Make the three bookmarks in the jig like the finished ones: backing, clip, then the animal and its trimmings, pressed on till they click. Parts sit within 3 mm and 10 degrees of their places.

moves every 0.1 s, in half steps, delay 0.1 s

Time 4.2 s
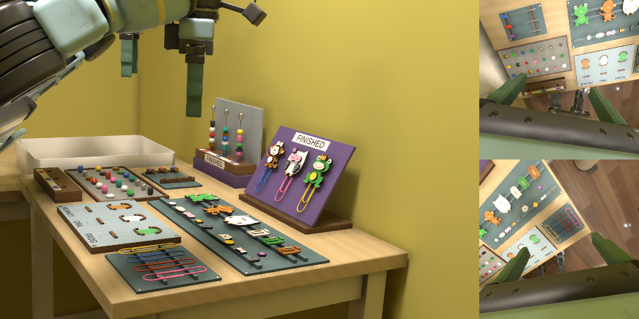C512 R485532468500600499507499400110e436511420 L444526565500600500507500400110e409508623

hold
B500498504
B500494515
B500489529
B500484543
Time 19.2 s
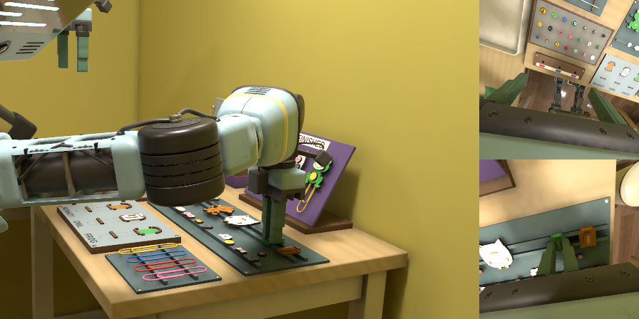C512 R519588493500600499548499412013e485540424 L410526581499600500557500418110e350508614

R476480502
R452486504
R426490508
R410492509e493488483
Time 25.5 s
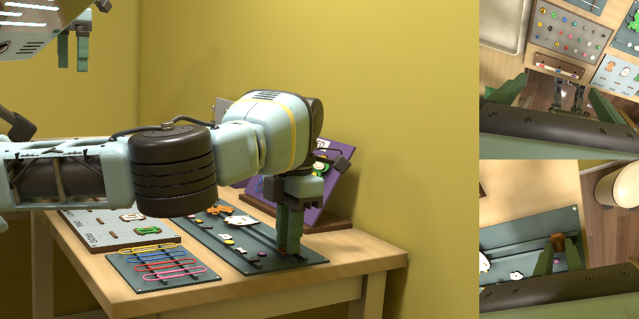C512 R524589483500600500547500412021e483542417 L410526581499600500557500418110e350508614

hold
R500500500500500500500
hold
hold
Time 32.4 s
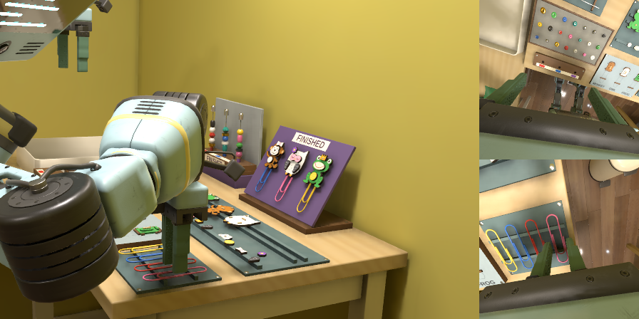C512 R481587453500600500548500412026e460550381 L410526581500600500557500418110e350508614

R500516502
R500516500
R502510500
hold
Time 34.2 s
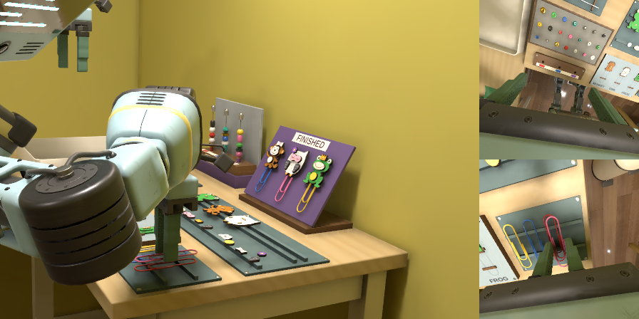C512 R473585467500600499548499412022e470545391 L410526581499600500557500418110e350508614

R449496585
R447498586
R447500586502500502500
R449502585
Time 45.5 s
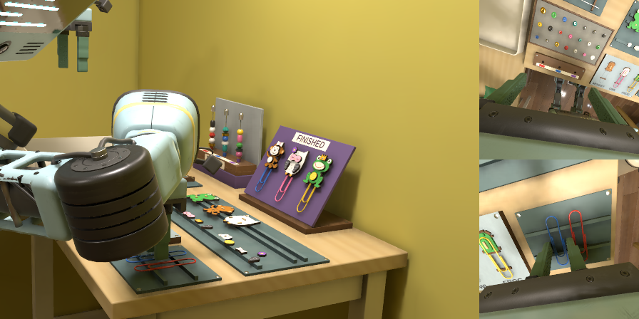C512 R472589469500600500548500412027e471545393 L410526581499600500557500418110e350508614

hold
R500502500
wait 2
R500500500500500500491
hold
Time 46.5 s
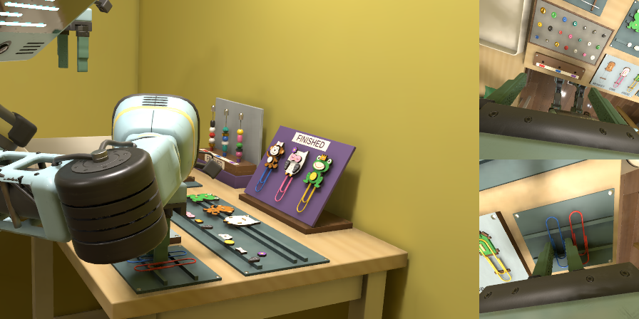C512 R472590469500600500548500412022e471545393 L410526581499600500557500418110e350508614

R495478507
R487482520
R475488545
R459492570e538468573
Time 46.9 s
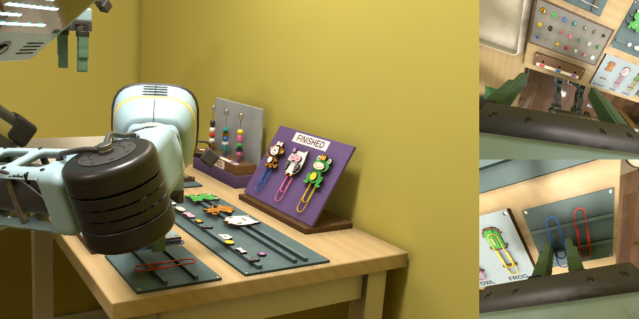C512 R470586474500600500548500412022e474542398 L410526581499600500557500418110e350508614

R449496585e541458591
R447496588
R447496588
R447500588
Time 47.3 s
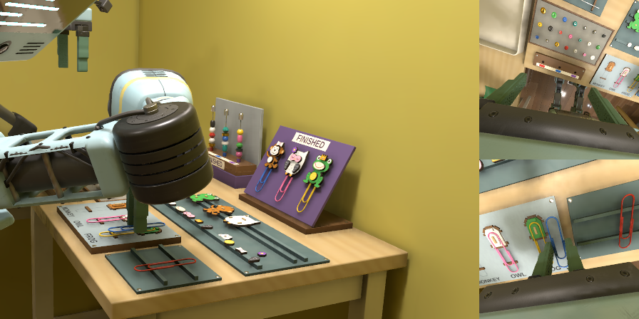C512 R457585495500600499548499412022e482534420 L410526581499600500557500418110e350508614

R448500590e514474613
R447500588e506472609
R447502588e498478610
R447504588e491486609
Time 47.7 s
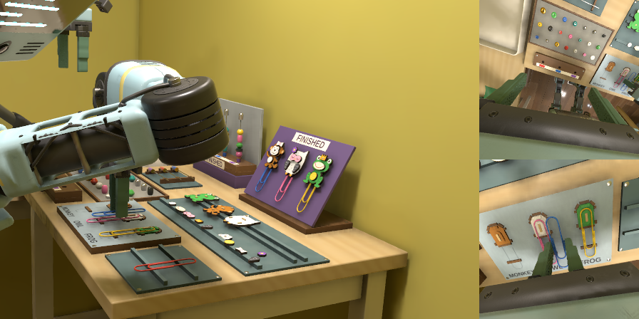C512 R447585512500600499548499412022e484529444 L410526581499600500557500418110e350508614

R452506581e485488598
R459506570
R470508552
R479510534
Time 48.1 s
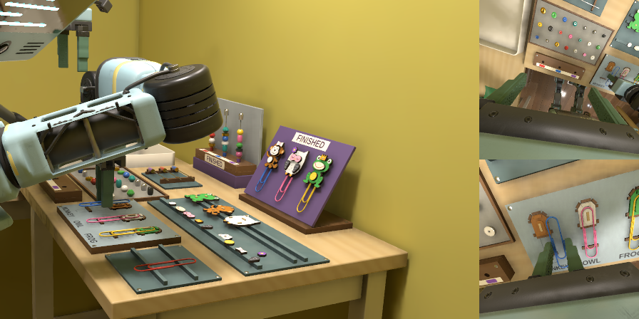C512 R439587527500600499548499412022e481527463 L410526581499600500557500418110e350508614

R491508518
R497504507
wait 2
R500502500
R498506500
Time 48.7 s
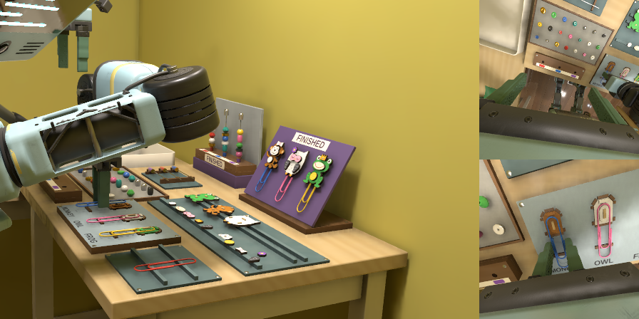C512 R437588530500600500548500412022e481528466 L410526581499600500557500418110e350508614

R498510500
R500512500
hold
hold
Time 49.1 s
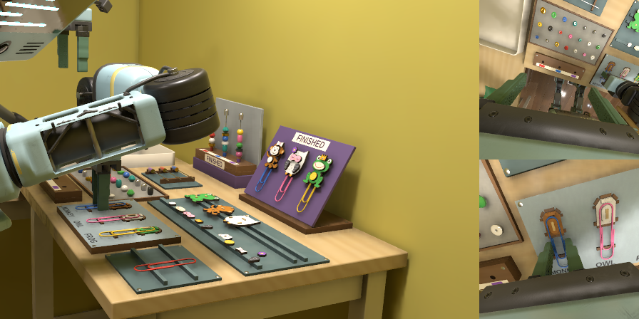C512 R437590530500600500548500412022e481529466 L410526581499600500557500418110e350508614

hold
R500502500500500500535
hold
hold
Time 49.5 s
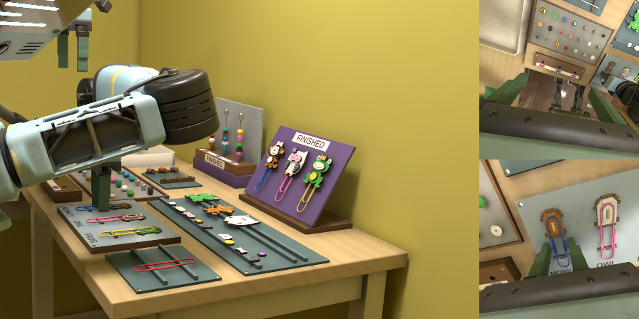C512 R437590530500600500548500412045e481529466 L410526581500600500557500418110e350508614

hold
hold
hold
R502496498
R502486498
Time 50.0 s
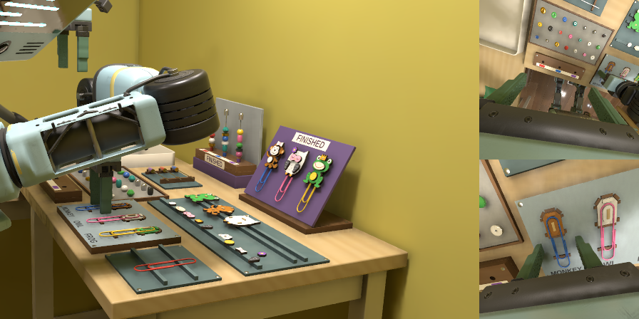C512 R437589530500600500548500412057e481529466 L410526581500600500557500418110e350508614

R507478505
R518482513
R540488524
R565490536e502506500
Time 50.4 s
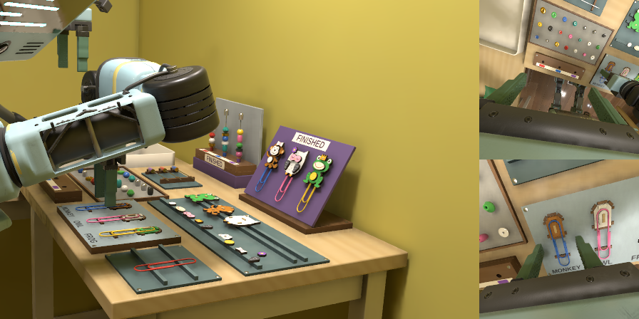C512 R442586532500600500548500412057e481528466 L410526581500600500557500418110e350508614

R578492546e500502502
R583494549
R583496549
R583500547
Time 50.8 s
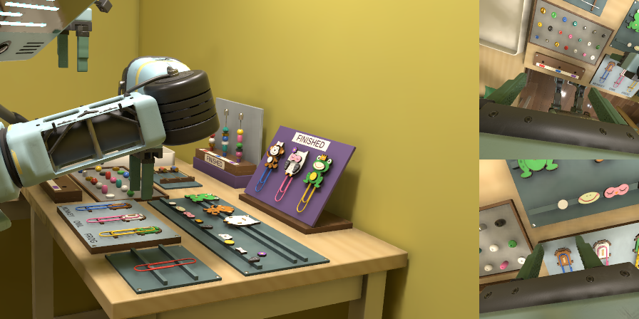C512 R459584542500600499548500412057e481530468 L410526581500600500557500418110e350508614

R583500547
R581502548
R576502544
R565506538
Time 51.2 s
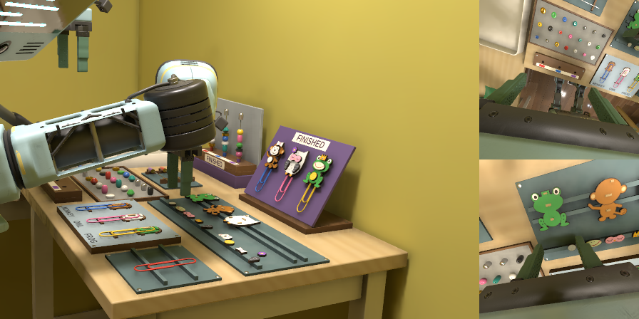C512 R477585552500600499548500412057e479534475 L410526581499600500557500418110e350508614

R550508530
R532510521
R516508512
hold
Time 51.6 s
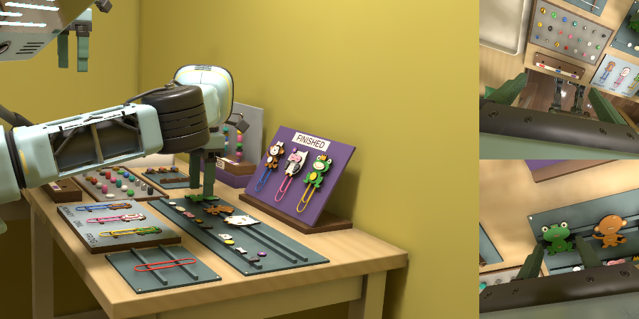C512 R485587557500600499548499412057e477536480 L410526581499600500557500418110e350508614

hold
R500500500
hold
R500504500
R498512502e500498498
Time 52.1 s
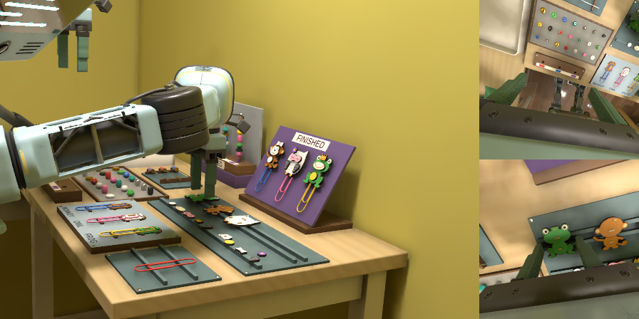C512 R485587557500600500548500412057e477536480 L410526581499600500557500418110e350508614

R498516502
R498512500
R500508500
hold
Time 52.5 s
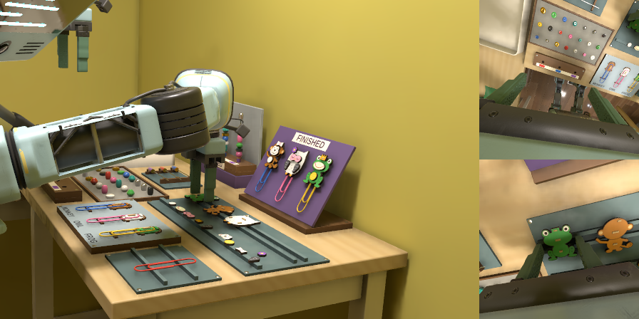C512 R485590557500600500548500412057e477536480 L410526581499600500557500418110e350508614

hold
hold
R500500500500500500487
hold
hold
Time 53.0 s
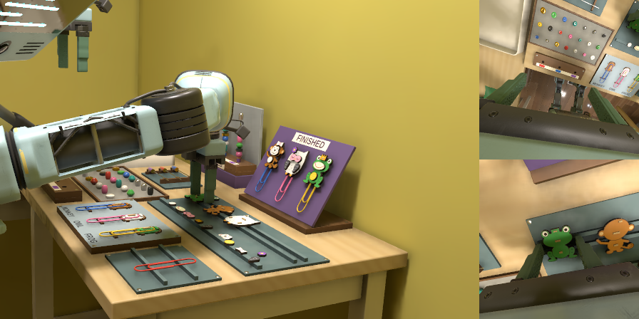C512 R485590557500600500548500412049e477537480 L410526581500600500557500418110e350508614

hold
R500494500
R500484500
R496478490
